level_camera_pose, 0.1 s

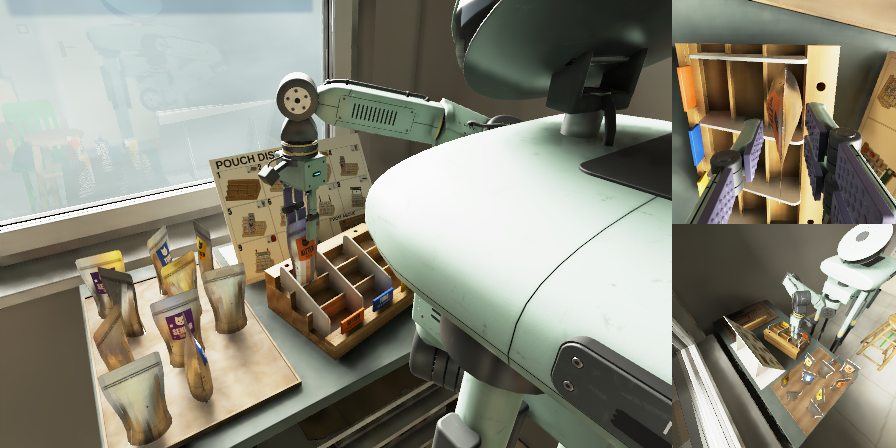R -63 382 696, 0 100 0, -70 1 71, 31. Base. Camera 585, 0 48 88, 100 0 0
R484596424500600500430501571031 B500500500

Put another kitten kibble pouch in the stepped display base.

R484588424500600500427500568031
